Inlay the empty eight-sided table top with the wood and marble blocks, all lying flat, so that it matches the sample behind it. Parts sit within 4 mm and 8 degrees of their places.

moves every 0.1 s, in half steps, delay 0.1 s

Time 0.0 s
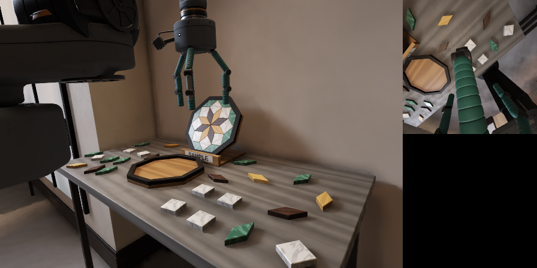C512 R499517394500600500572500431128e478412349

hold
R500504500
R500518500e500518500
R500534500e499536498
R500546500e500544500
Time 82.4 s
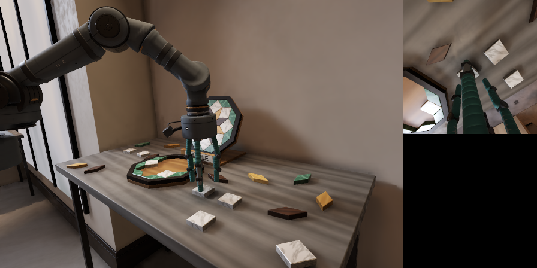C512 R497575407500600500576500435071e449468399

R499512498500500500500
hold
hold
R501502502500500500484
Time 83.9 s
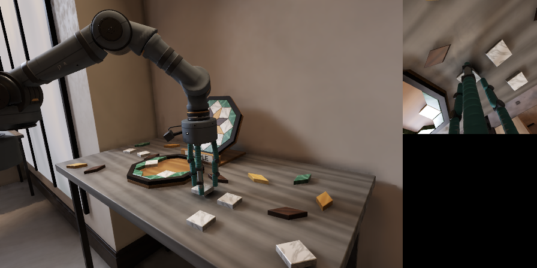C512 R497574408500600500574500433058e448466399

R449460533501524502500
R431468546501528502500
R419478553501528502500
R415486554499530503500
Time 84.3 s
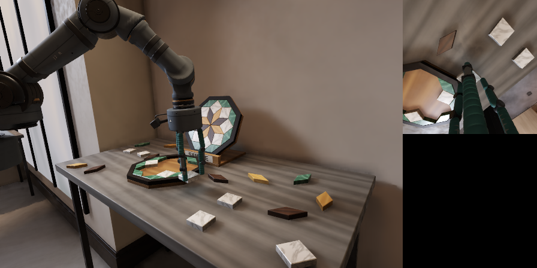C512 R483567417501600501560500420058e439454404

R413490555499530503500e455466531
R414496557501528502500
R415498554501528502500
R421502552501530502500
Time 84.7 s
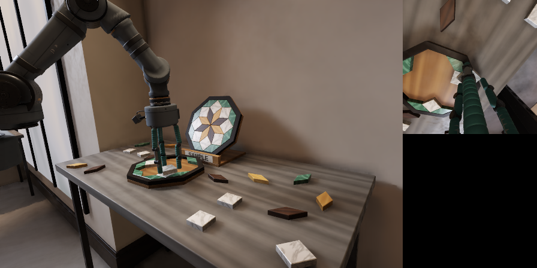C512 R464566429501600500541500409058e429447412

R428506548501530502500
R440508538501530502500
R456508528501528502500
R473510518501520502500
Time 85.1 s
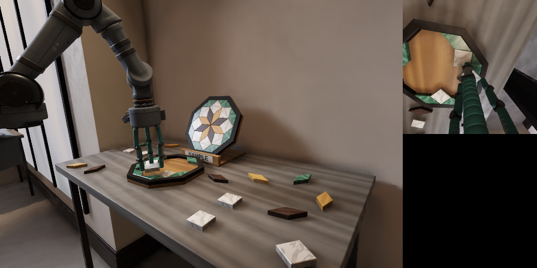C512 R451567437501600500519500402058e423444419

R488512508501512502500
hold
hold
R500498500
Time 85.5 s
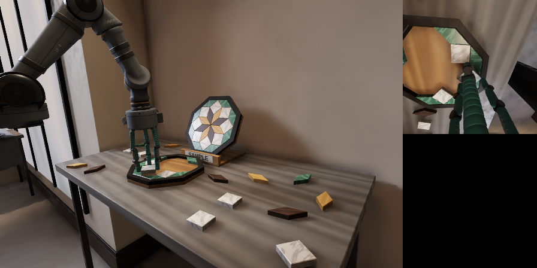C512 R449569438500600501514501401058e423445420

hold
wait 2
R501504502500502500500
R501508502
R501510502
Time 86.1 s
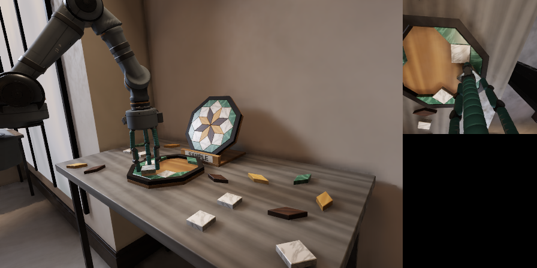C512 R449569438500600501513501401058e424445421

R500510500
R500510500
R499508498
R498508496
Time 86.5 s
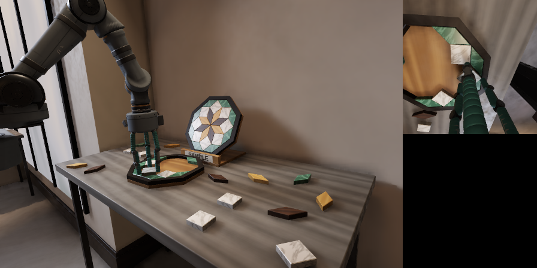C512 R449572439500600501513500401058e425447421

R498506496
hold
hold
R500500500500500500514
